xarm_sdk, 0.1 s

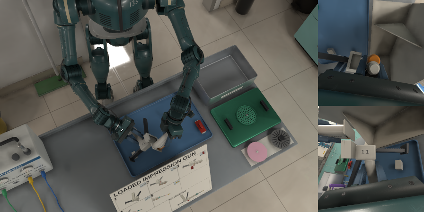R 629 17 100, 47 75 -47, 55 -67 -50, 25. L 679 114 190, 39 -25 -89, 92 14 36, 24. Base. Camera 1056 -73 1471, -38 13 -91, 18 98 7
right.set_servo_cartesian([629.0, 16.7, 99.9, -133.4, -46.5, 2.2])
right.set_gripper_position(197)
left.set_servo_cartesian([679.5, 114.0, 190.0, 157.7, 16.5, 91.8])
left.set_gripper_position(182)
base.move(0.0, 0.0, 0.0)

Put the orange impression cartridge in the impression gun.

right.set_servo_cartesian([628.8, 16.7, 100.5, -133.4, -46.5, 2.2])
right.set_gripper_position(3)
left.set_servo_cartesian([670.6, 116.4, 183.0, 152.4, 14.7, 86.6])
left.set_gripper_position(0)
base.move(0.1, -0.2, 0.0)
